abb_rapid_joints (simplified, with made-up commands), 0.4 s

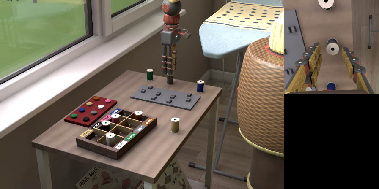R joints 16 30 37 90 0 23 -11, 545 -151 820, 0 0 -100, -10 -100 0, 44. Torso joints 291. Camera -85 1468 1541, 39 -81 -44, -90 -43 -1
MoveAbsJ [16.5,30.0,37.2,90.0,0.0,22.9,-10.8], v10, fine, tool0;
g_MoveTo 43.7;
Set_torso [291.4];

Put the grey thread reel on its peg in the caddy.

MoveAbsJ [16.7,31.1,37.3,89.1,0.0,22.5,-11.0], v30, fine, tool0;
